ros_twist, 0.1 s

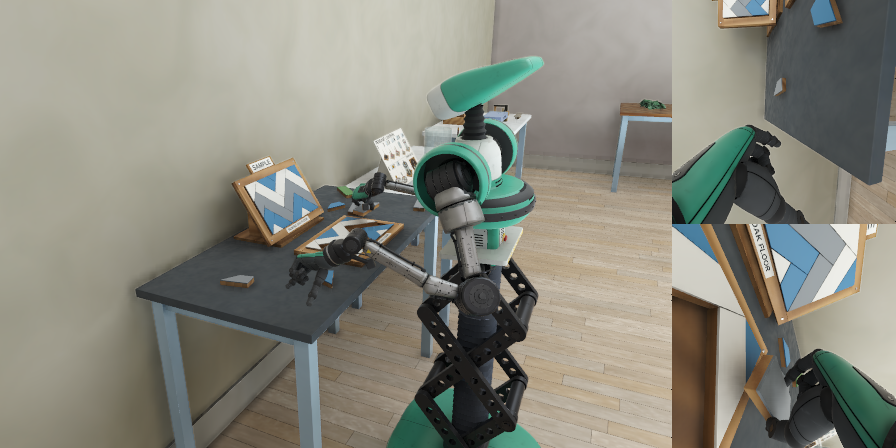R 542 -400 76, 4 -65 -76, 99 -6 10, 28, tips 15 17 124, 15 76 125, 7 45 62, -10 43 56, -22 42 51. L 360 436 113, 33 55 -76, -86 51 0, 72, tips 15 12 123, 15 -105 124, 6 -43 74, -10 -40 66, -22 -39 60. Base. Camera -318 1500 773, 44 -83 -35, -89 -46 -3

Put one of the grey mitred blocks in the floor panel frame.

right_twist: {linear: {x: -0.083, y: 0.103, z: 0.001}, angular: {x: -0.02, y: -0.05, z: -1.12}}
right_gripper: {position: 0.013}
right_thumb: {thumb_x: 0.000, thumb_y: 0.000, thumb_z: 0.000}
right_index: {index_x: 0.000, index_y: 0.000, index_z: 0.000}
right_middle: {middle_x: 0.000, middle_y: 0.000, middle_z: 0.000}
right_ring: {ring_x: 0.000, ring_y: 0.000, ring_z: 0.000}
right_little: {little_x: 0.000, little_y: 0.000, little_z: 0.000}
left_twist: {linear: {x: 0.000, y: 0.000, z: 0.000}, angular: {x: 0.00, y: 0.00, z: 0.00}}
left_gripper: {position: 0.072}
left_thumb: {thumb_x: 0.000, thumb_y: 0.000, thumb_z: 0.000}
left_index: {index_x: 0.000, index_y: 0.000, index_z: 0.000}
left_middle: {middle_x: 0.000, middle_y: 0.000, middle_z: 0.000}
left_ring: {ring_x: 0.000, ring_y: 0.000, ring_z: 0.000}
left_little: {little_x: 0.000, little_y: 0.000, little_z: 0.000}
cmd_vel: {linear: {x: 0.000, y: 0.000}, angular: {z: 0.00}}
